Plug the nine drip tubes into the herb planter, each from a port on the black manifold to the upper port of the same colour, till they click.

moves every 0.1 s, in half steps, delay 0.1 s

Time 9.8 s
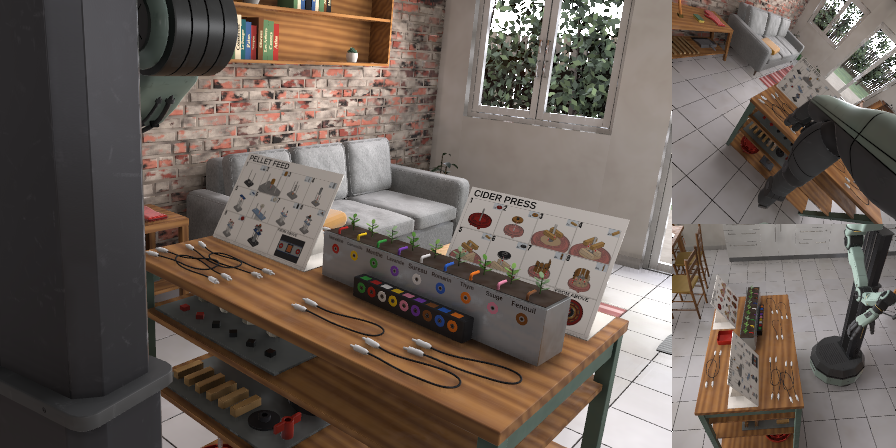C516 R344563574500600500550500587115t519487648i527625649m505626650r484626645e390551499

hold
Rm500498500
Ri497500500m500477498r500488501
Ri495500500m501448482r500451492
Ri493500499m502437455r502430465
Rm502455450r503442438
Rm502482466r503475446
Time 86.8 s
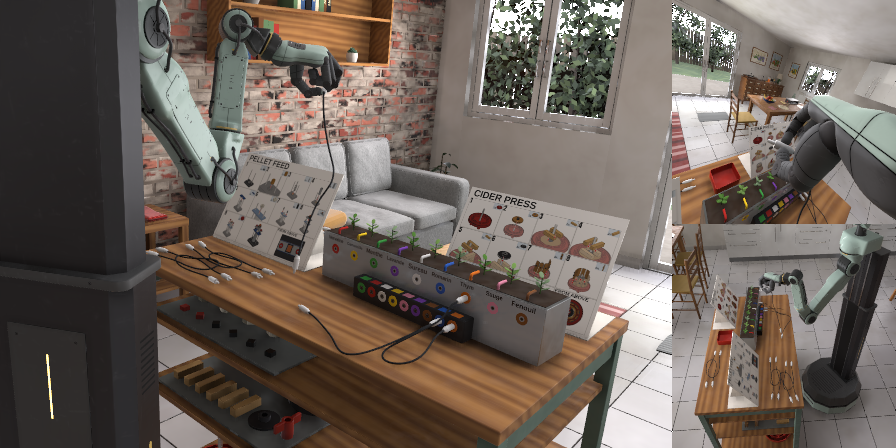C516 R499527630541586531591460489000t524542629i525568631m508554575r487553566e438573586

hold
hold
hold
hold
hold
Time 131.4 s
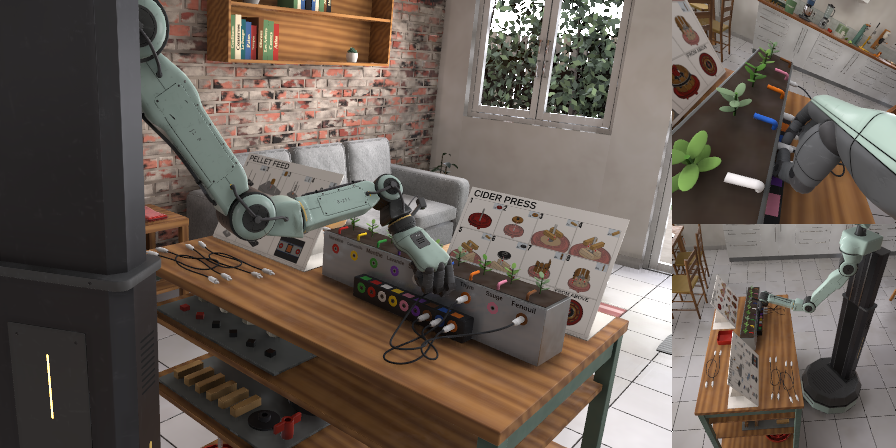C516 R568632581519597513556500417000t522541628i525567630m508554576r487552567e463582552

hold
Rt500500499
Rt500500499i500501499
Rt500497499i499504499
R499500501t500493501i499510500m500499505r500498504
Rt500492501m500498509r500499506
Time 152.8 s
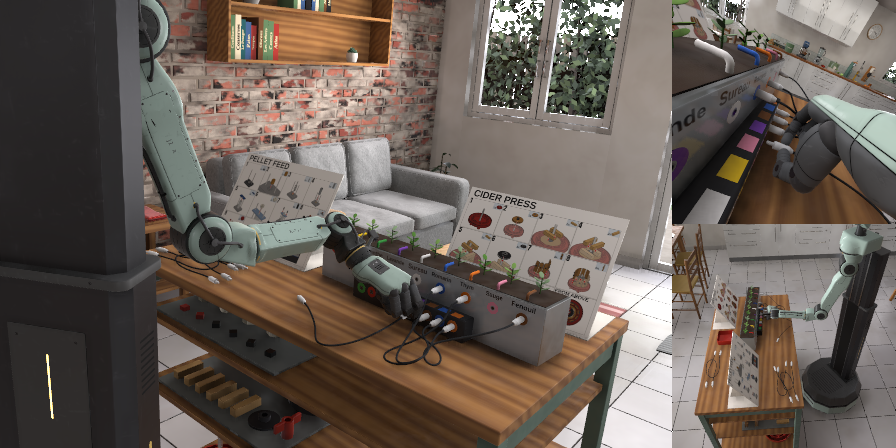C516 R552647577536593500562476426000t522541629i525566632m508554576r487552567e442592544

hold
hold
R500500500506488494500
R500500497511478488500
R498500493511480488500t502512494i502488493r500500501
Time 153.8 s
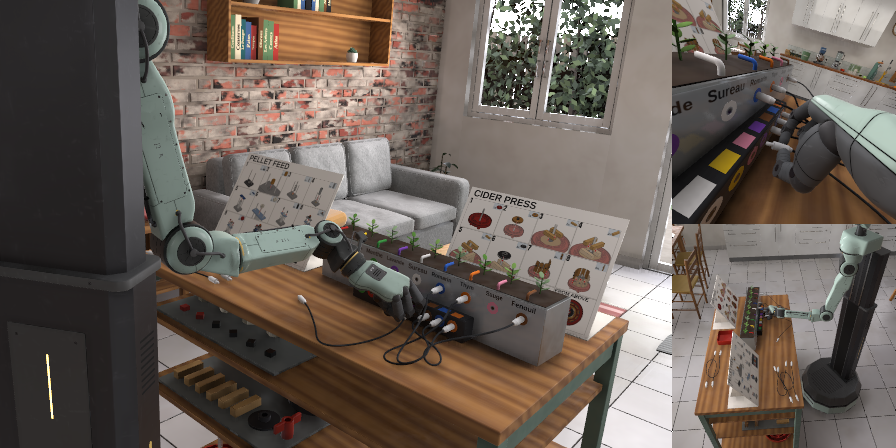C516 R552647577543589514571476434000t521541629i527566631m508554575r487552567e434595537

Rt502510496i501490495
Rm500500501r500500501
Ri502490494
R503498503503500497500
R506498506506500494500
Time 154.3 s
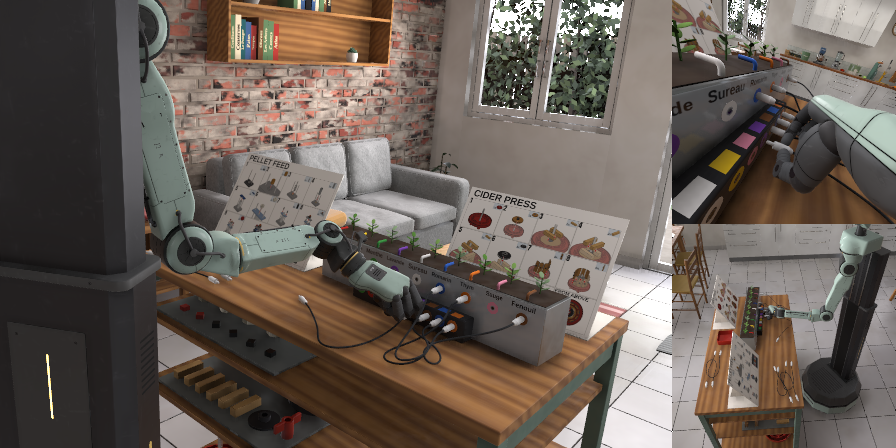C516 R552647577543589514571476434000t522541629i525566632m508554576r487552567e434595536

R507500507
R507500507
hold
Rt502511495i502489494
Rt502513494i503487492
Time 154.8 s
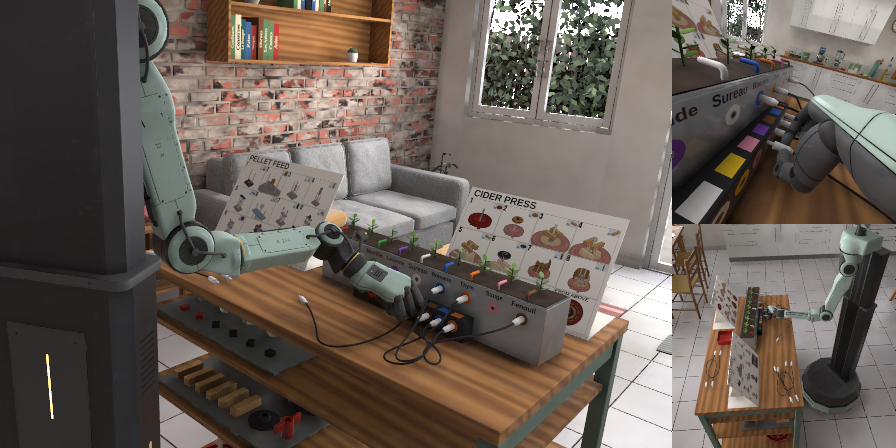C516 R554647579545588516570476433000t522541629i525566632m508554576r487552567e434595537

Rt502515493i503485491
Rt503517491i502483489
Rt503519490i500482489
Rt504517491i502483489
Ri503484490
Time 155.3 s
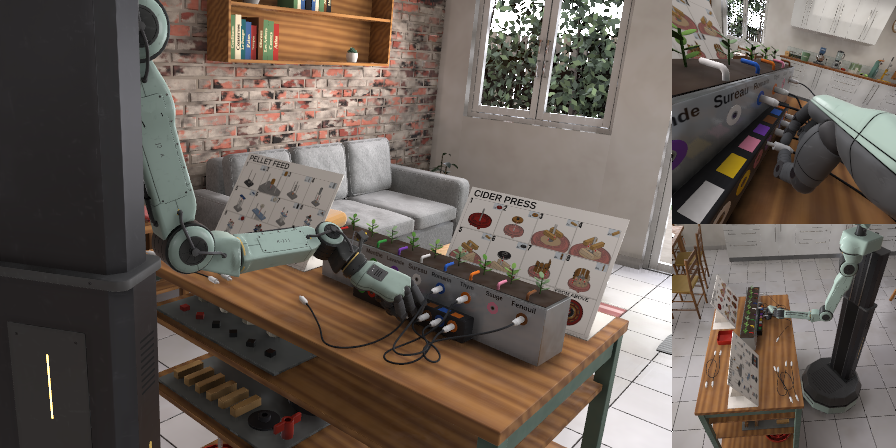C516 R554646579545588516571476433000t520542629i525566632m508554576r487552567e435595537

Rt504519490i504482488
R503500500t504521489i504480487
R506500506500506500500
R510498513500514500500
R515498517500516500500
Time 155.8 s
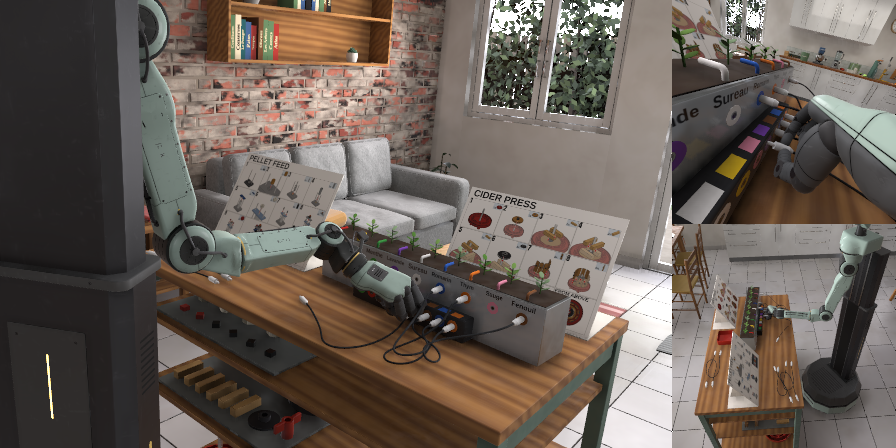C516 R554646579546588514568475431000t520542629i525566632m508554576r487552567e437594539

R515498522501514501500
R515496522501508501500
R513498518500502500500
hold
hold
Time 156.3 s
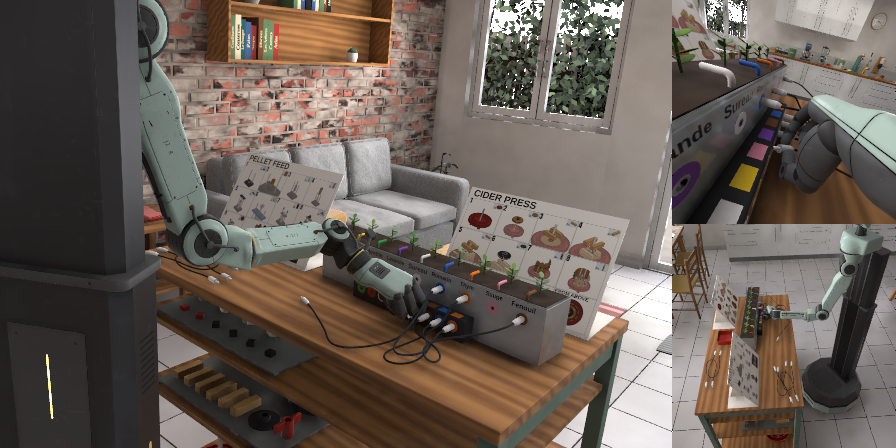C516 R556646580547588511562476425000t514544627i525566632m508554576r487552567e440593542

R502498507500494500500
R496498499500486500500
R494498497499488501500
hold
R501500499
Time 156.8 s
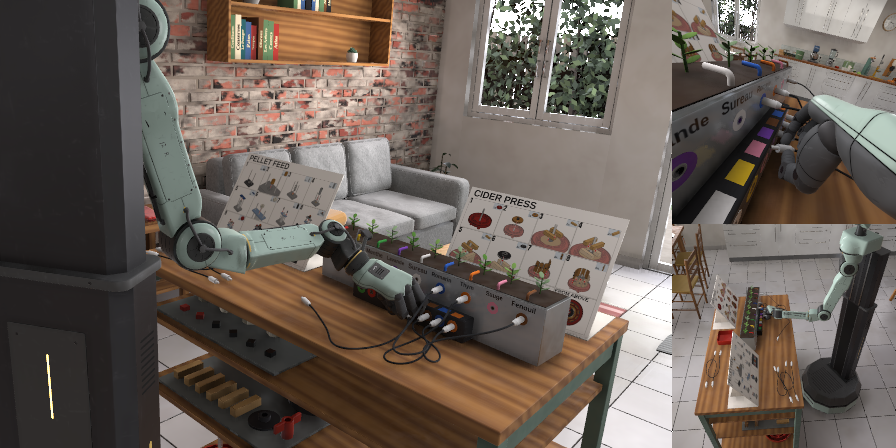C516 R555646580546588514568476430000t515543628i526566632m508554576r487552567e437594540

Rt509515493i503484490m500500499r500500499
Rt508511496i502488493m500500498
Ri502488493m500500499
Rt508514494i502485491
Rt507515493i500485490m500500501
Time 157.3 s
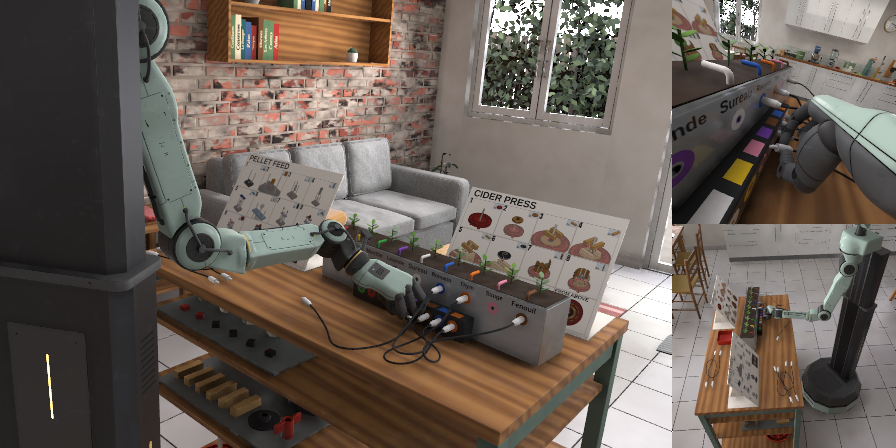C516 R555646580546588514568476430000t517542629i526566632m508554574r487552567e437594539

Rt507517492i503483489r500500501
R501500501
Rt507519490i503481487
R497500503t508521489i504479485
R486496500i504479485
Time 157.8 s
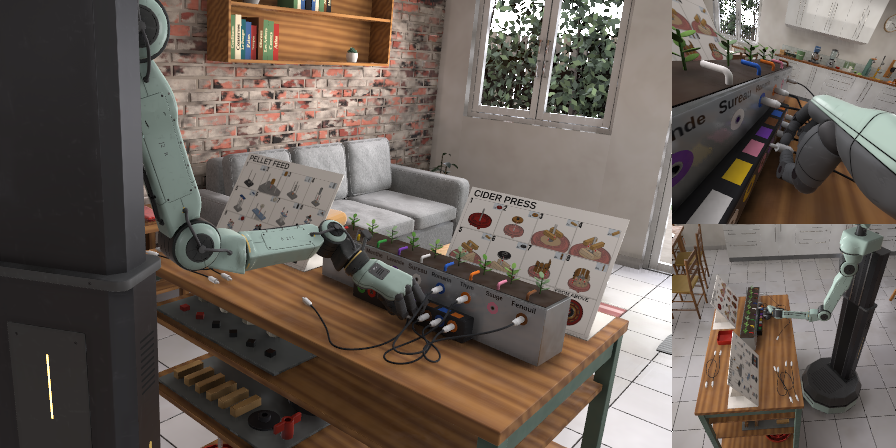C516 R555646580546588514567476430000t517542628i525566632m508554575r487552567e437594539

R473490496500500503500
R462474499500502511500t507517491i504483488r500500499
R455462507503502520500t506513494i503486491m500500499
R451492514506502528500t506513495i503487492
R451536517506502534500t505515493i503485490
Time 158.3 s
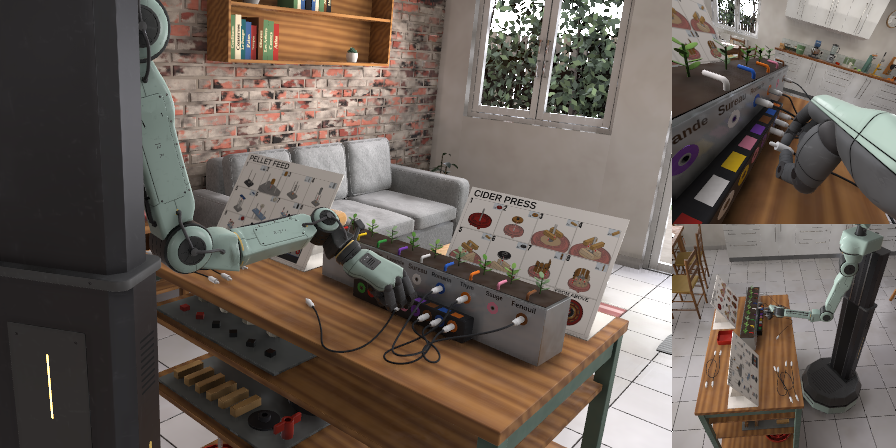C516 R545640581537592515569484429000t519542629i525566632m508554575r487552567e433595537

R466554515506500528500t505517492i503483489m500500501
R485552507505500518500t506519491i504482488r500500501
R494540503503500508500t506521489i504480486
R497526500502500504500i504479485
R499514499t506520490i505481487
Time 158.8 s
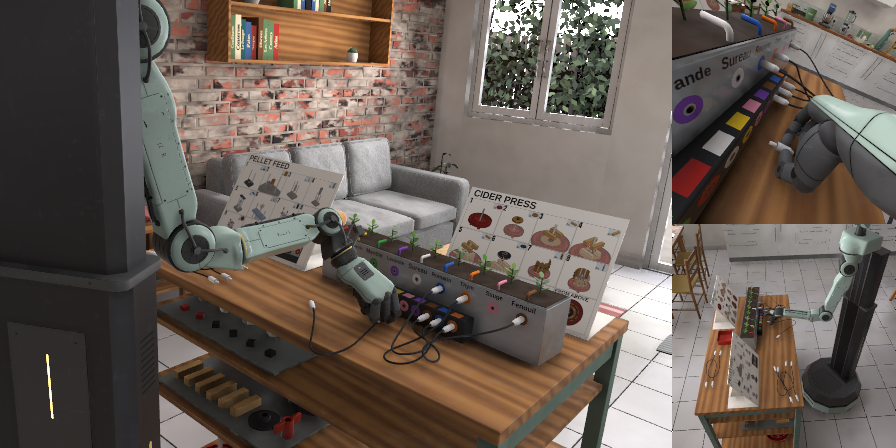C516 R538653583520596519570500428000t519542629i524566632m508554575r487552567e435595539

Rt505517492i504484489
Rt505519491i504482488
Rt506521490i505480487
Rt504516492i503484490
Rt501506498i501494497
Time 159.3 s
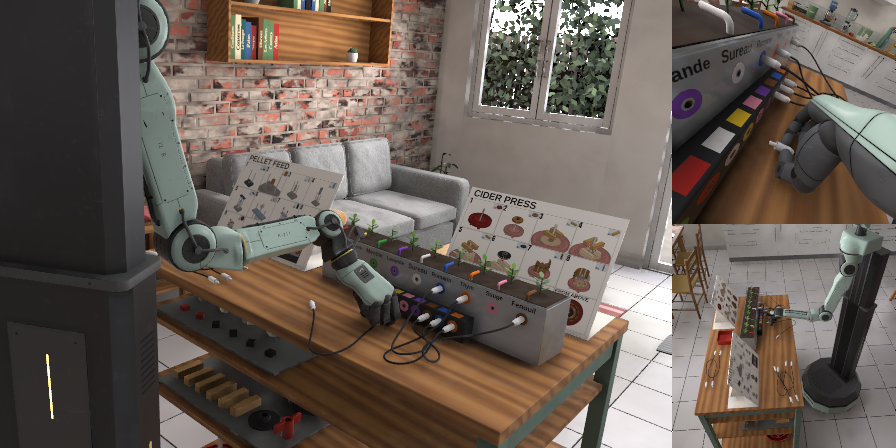C516 R538653583519596519570500428000t519542628i525566632m508554575r487552567e435595539

R500506497t500499500i499500500
Ri499501500
Rt500499500i500501500
hold
Rt500498500i500503500
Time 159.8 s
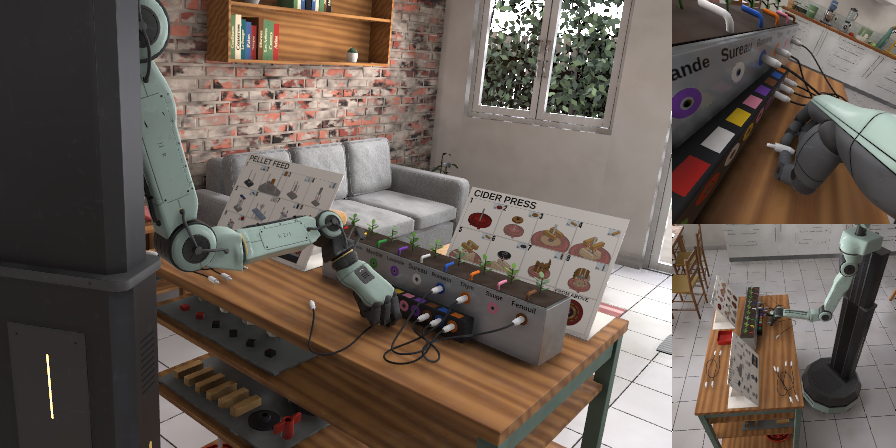C516 R538654583519596519570500428003t519539629i524567632m508554575r487552567e435595539

R499502499t501494501i499508499m500499504r500499503
R499502501t502489502i498514498m500498508r500499506
Rt503489502i498512498m500498509r500499506
Rt504491500i500504499m500500508r500499506
Ri500498500m499500506r500498505
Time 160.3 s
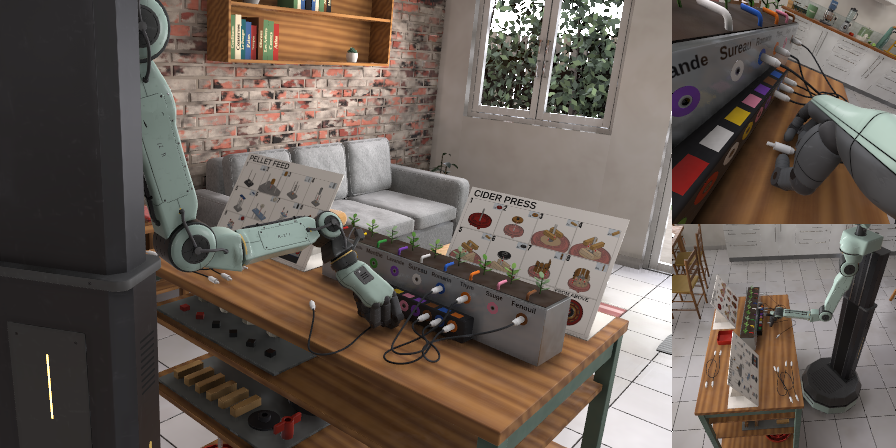C516 R538654583519596519570500428018t521529629i523581630m508552584r487550574e435595538

Rt502498499r500498505
Rm500500502
Rt499504500
Rt498506499
Rt498506499
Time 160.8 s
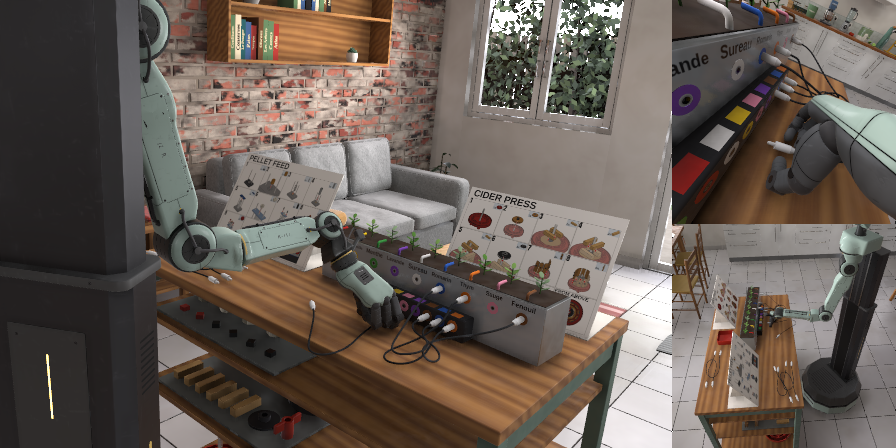C516 R538654583519596519570500428018t523528629i523579630m508552589r487548579e435595539

Rt499504500
Rt500503500
Rt500502501
hold
hold
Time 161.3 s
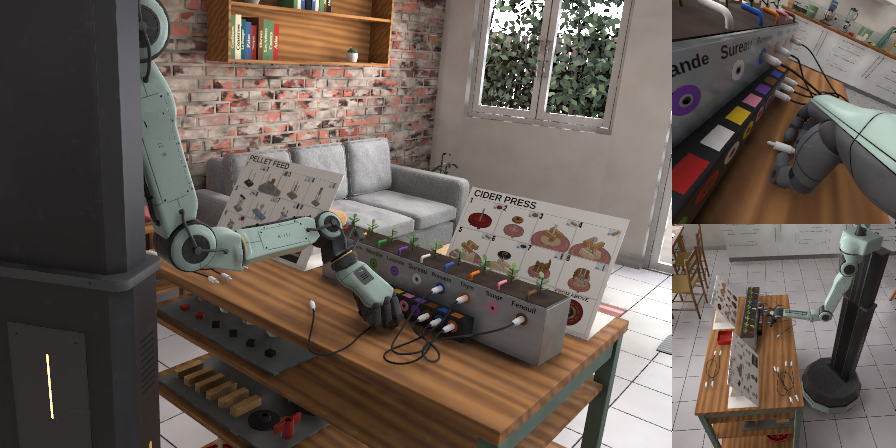C516 R538654583519596519570500428012t522534629i523579630m508552589r487548579e435595539

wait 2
R500498500
R500486500
R497472497
R486462492
R477460486
R473464485
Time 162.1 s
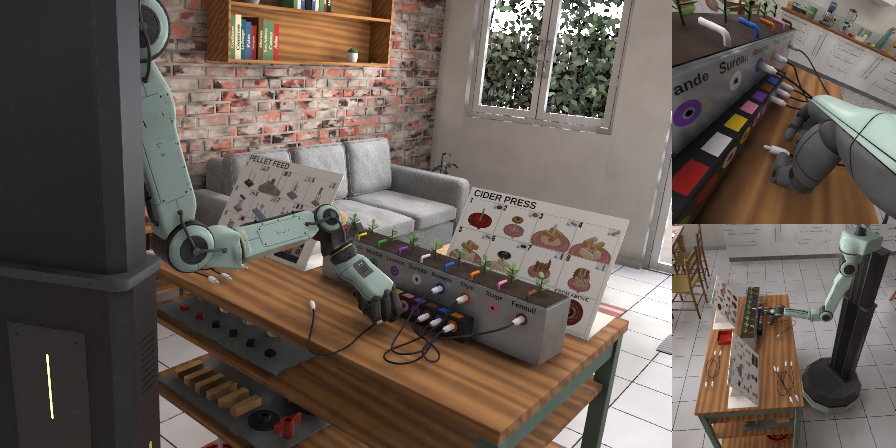C516 R536648582519596519570500428012t522534629i523579630m508552589r487548579e432596536

R473472485
R480482489
R489490492
R497494497
hold
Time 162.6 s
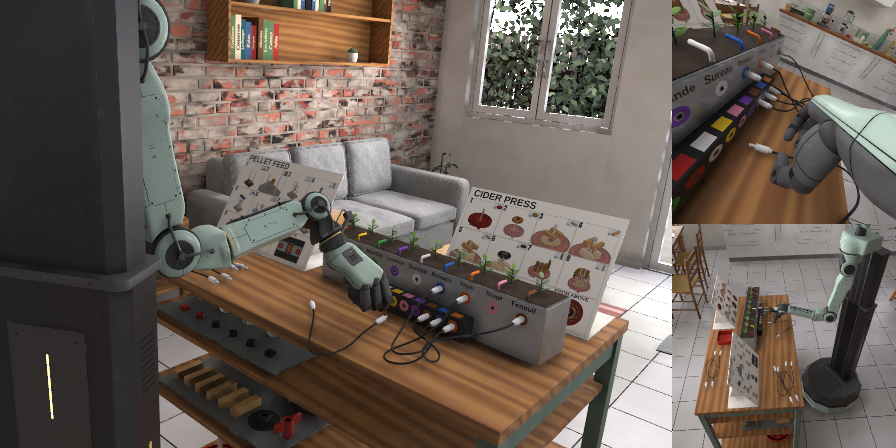C516 R531642579520596519570500428012t522534629i523579630m508552589r487548579e428597534

R500500500
hold
R500502500
R509510505500498500500
R517518511501494499500
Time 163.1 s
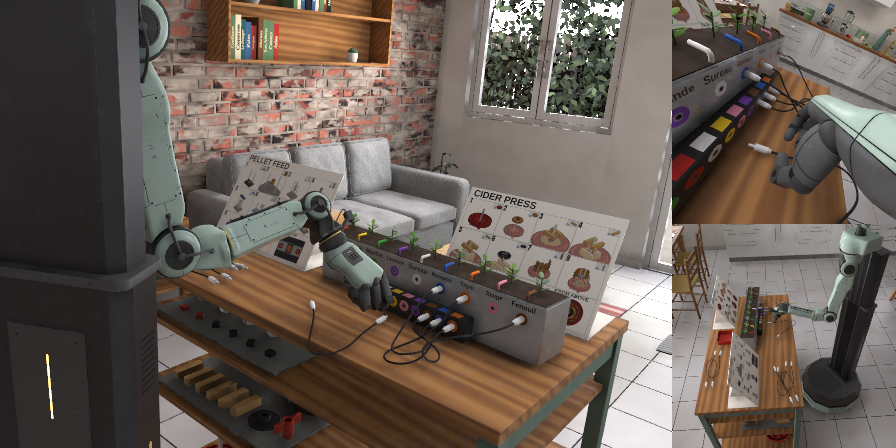C516 R532643579519596519570500429012t522534629i523579630m508552589r487548579e429596534

R526528516501492499500
R529534519501492499500
R520538514
R510538507501498499500
R504530501
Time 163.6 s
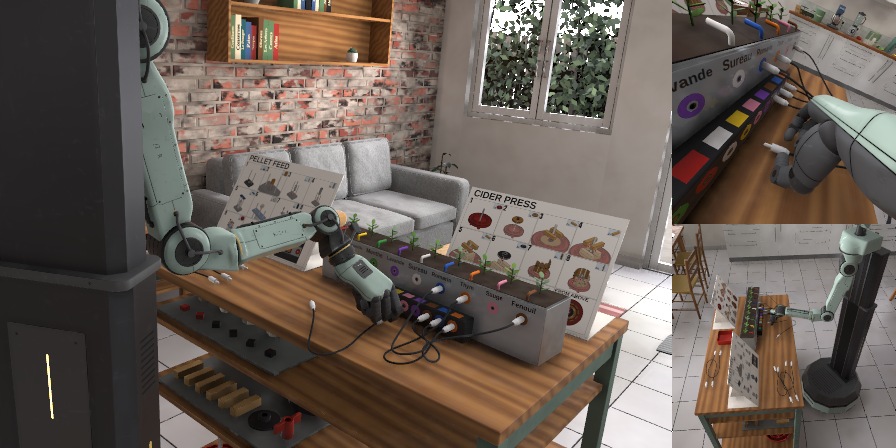C516 R537652583519596521574500433012t522534629i523579630m508552589r487548579e433596536

R501522499
hold
R499506499
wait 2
Rt500502500i500497500
Rt500503500i501495500
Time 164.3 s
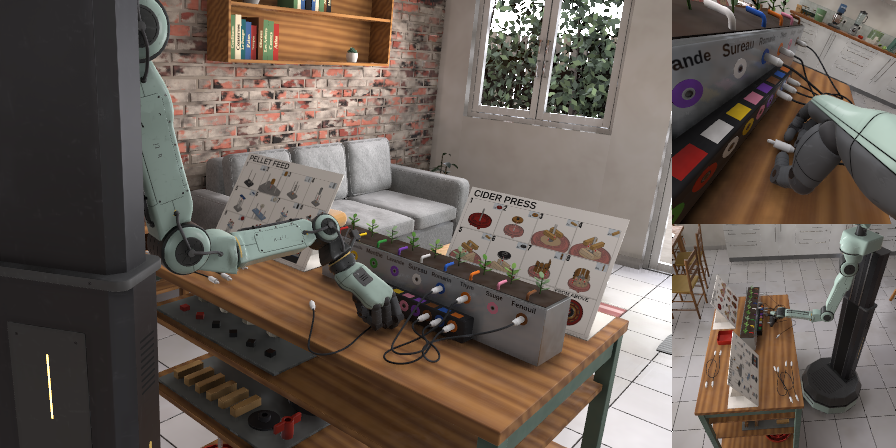C516 R538654583519596522574500433011t522535628i523578630m508552589r487548579e433596536

Rt500503500
Rt500503500i501495500
R500504497i500496501
Rt499502501i500496501
Rt499502501i500495501
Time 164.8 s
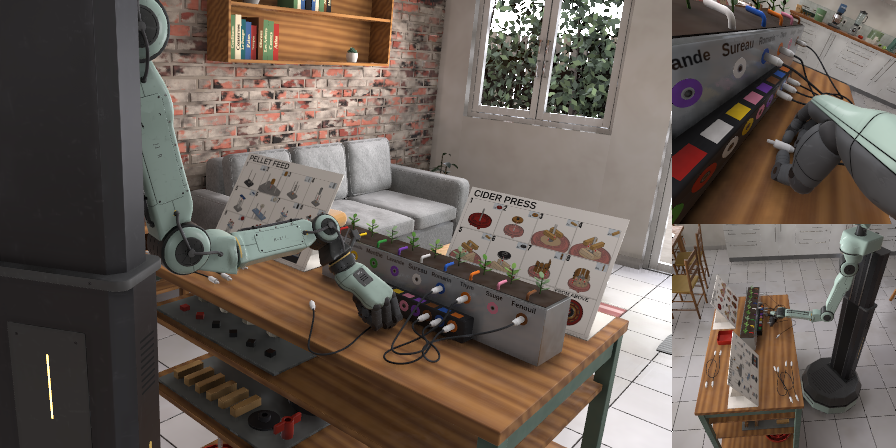C516 R538654583519596522574500433004t523539628i524571631m508552589r487548579e433596536

R497504500t500503501i501495500
Rt500499500i500499499
Rt500506497i501494496m500500499r500500499
Rt501513494i502487492m500500496r500500496
Rt502518491i504483489
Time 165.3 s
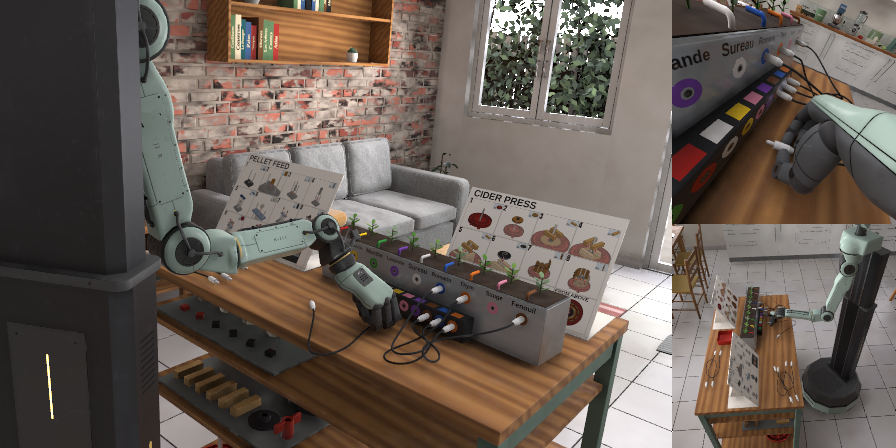C516 R538655583519596522574500433000t523541627i525567630m508552588r487548578e433596536

Ri503484490m500500496r500500496
Rt502518491i503483490m500500496r500500497
Ri503483491m500500496r500500497
Rm500500496r500501497
Rm500500496r500501497
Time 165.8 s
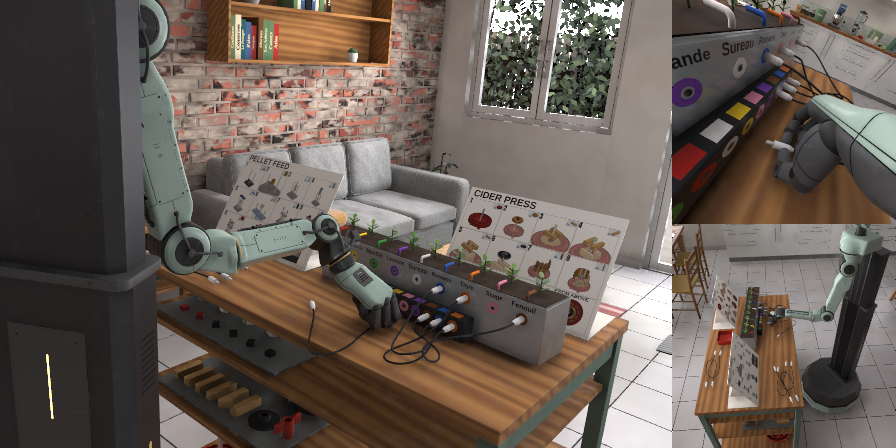C516 R538655583519596522574500433000t522541628i526566630m508552581r487549572e433596536

R500496500
R500480500m500501497r500501497
R504460498497502497500t502517492i502485491m500501497
R511446494493506493500t502513494i501489494m500501497r500501497
R521434487486510489500t502509496i501492496m500501498r500501498
